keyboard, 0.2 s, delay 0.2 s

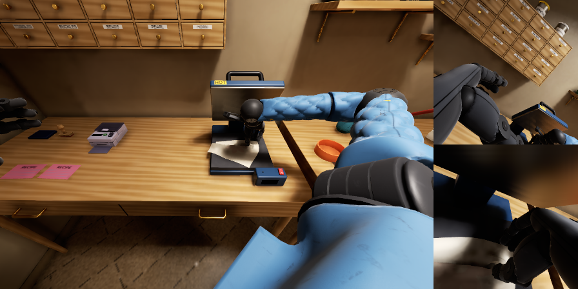R 149 420 527, 0 100 0, 51 0 86, 33, tips 17 24 124, 26 74 125, 6 73 125, -15 71 121. L -322 135 189, 90 15 41, 38 18 -91, 96, tips 17 13 122, 29 -106 124, 6 -107 125, -18 -107 121. Camera 502, 0 65 76, 100 0 0

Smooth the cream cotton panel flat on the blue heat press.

R> a19 s4 q7 z7 middle 0 1 0
